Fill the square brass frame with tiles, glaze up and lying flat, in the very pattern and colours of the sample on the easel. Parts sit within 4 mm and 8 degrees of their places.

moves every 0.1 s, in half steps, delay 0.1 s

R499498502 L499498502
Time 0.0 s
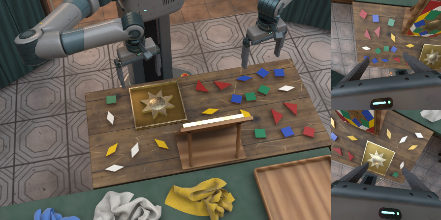C554 R464806508500600500408500460128e380750501 L576803525500600500408500460128e621748597

B498501494
B493502480
B486504461
B480505446
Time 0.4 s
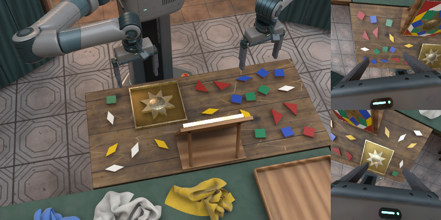C554 R460806510500600501407500464128e377750504 L572804523499600500407500463128e620748594

B478506440
B479506443
B484505455
B491502473
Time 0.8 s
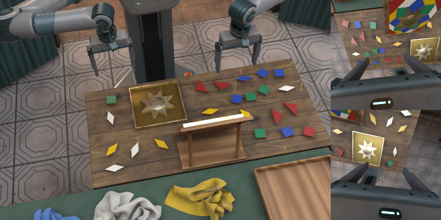C554 R437806523500600500402500479128e356750529 L550803518500600500402500479128e610748579

hold
L504502498
hold
hold
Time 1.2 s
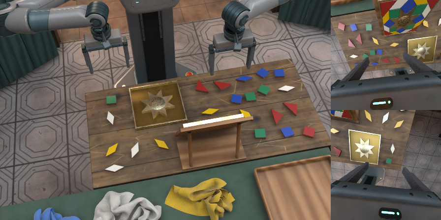C554 R434806524500600501402500482128e351750536 L547804515500600501402500481128e607748575

R499496507
hold
hold
hold
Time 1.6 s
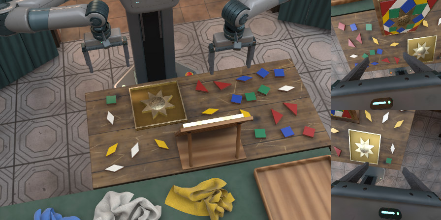C554 R434806524500600500402500482128e351750537 L547803516500600500402500481128e607748575

R496524505500502500460 L536520501500494500460
R492548509500502500460 L572542501500488500460
R488570511500502500460 L601562502500484500460
R491574511500502500469 L608568500500484500469
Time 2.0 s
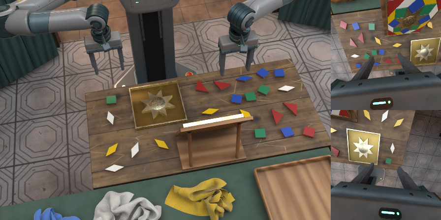C554 R433811525500600501402500483083e350752536 L554808516500600501403500477073e610750577

R488574511500504500500 L605572500498482499500
R488574511e487538502 L604572502498482499500e536538544
R487574512e485536505 L602572501498482499500
R488574511498502499500 L602572501498484499500
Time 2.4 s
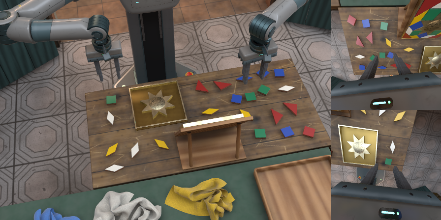C554 R431824526500600501401500484057e348760537 L572820516500600500405500467057e618758586

R488574511500504500500 L599576501500484500500
R489574509 L599578501500484500500
R488574508500504500500 L598578500498484499500
R488574511 L598580500498484499500
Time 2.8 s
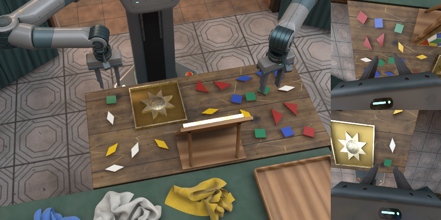C554 R429837528500600501401500486057e345766538 L589834515499600501409500458057e623764593

R488574511497504500500 L594580501498486499500
R488574511 L591582501498486499500
R489570509e496532505 L584582501498486499500e506530508
R488566508500502500500 L577580500498488499500
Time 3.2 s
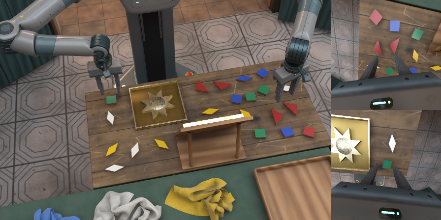C554 R427850529500600500401500488057e344774539 L605848515499600500413500451057e625771597

R491552508 L558566500498490499500
R492540506 L541550501
R496522505 L521528500498496499500
hold
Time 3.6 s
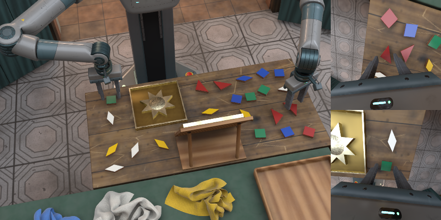C554 R426860530500600500401500489057e343778540 L616860515499600500416500446057e626776598

L502500501
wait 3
R499498502
L496496502
R497496503500502500500 L496494502
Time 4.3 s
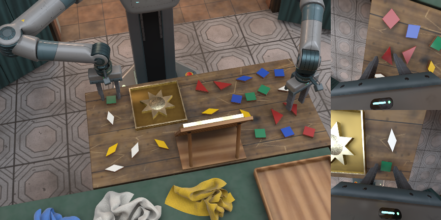C554 R426860530500600500401500489057e343779540 L616860515500600500416500445057e626776598

hold
L497496503
hold
hold
L497512503
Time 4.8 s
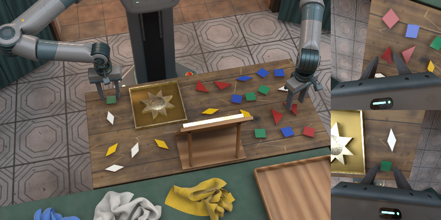C554 R426860531500600500401500490057e343779540 L616860515500600500416500445057e626776598

L497524503
L497524503
hold
hold
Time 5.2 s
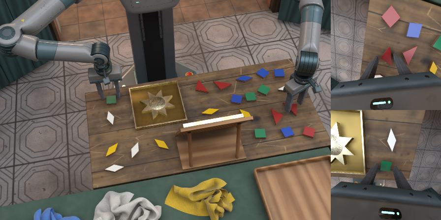C554 R426860531500600500401500490057e343779540 L616864515500600500416500445057e625778598

hold
L499498502500498500479
L499498502
hold
hold
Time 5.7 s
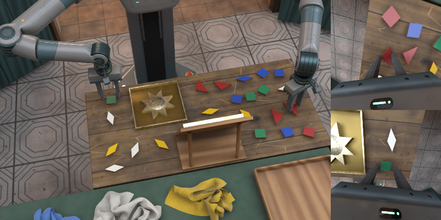C554 R426860531500600500401500490057e343779540 L616864515500600500417500445040e625778598

L495492503
L475466508500492500500
L447440515500484500500
L414438524498482499500
L388458533501486498500
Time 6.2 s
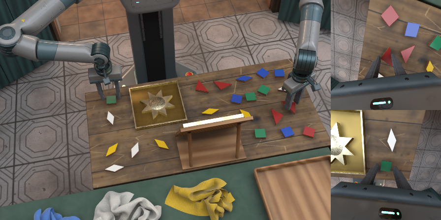C554 R426860530500600500401500490057e343779540 L612860516500600500419500441040e626776599

L371478537502490501500e495488488
L365486537502490501500
L365488537502490501500
L364488536502490501500
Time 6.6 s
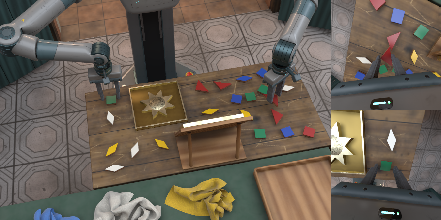C554 R426860531500600500401500490057e343779540 L592854521501600500424500435040e626773599

L362490538502490501500
L362492538500490503500e474500451
L364494539500490503500e466496442
L365496537500490503500
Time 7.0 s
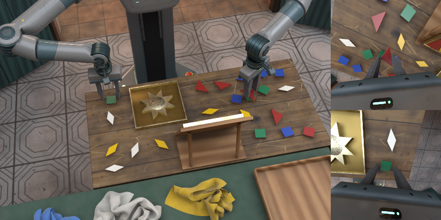C554 R426860531500600500401500490057e343779540 L569853527501600500428501431040e623773592

L365496537502490501500
L365498537502490501500
L365498537502490501500
L365500537500490500500
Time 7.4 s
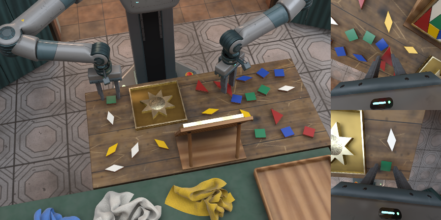C554 R426860531500600500401500490057e343779540 L546852533501600500432500426040e615773581

L365502537499490502500e423506415
L365504537499490502500
L367506536500490503500
L368506537502492501500
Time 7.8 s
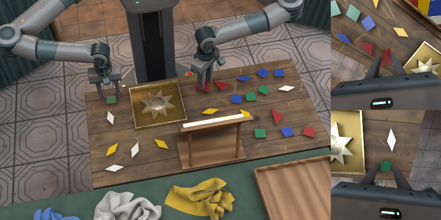C554 R426860531500600500401500490057e343779540 L523853540501600500437500422040e602774566

L375512535502492501500
L385516533500492500500
L408520527499492502500
L432520521
